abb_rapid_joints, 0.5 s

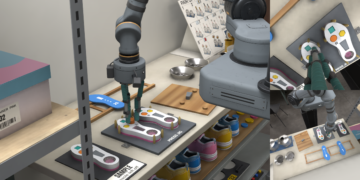R joints 50 -91 51 110 -5 23 31, 426 115 52, -1 0 -100, 8 -100 0, 21. Torso joints 876. Camera -386 1154 740, 55 -73 -41, -80 -60 -2
MoveAbsJ [49.9,-91.4,51.2,109.5,-5.1,22.7,30.7], vmax, fine, tool0;
g_MoveTo 21.0;
Set_torso [875.6];

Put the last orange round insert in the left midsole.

MoveAbsJ [49.9,-91.5,52.5,109.2,-4.9,21.5,31.1], vmax, fine, tool0;
g_MoveTo 16.4;
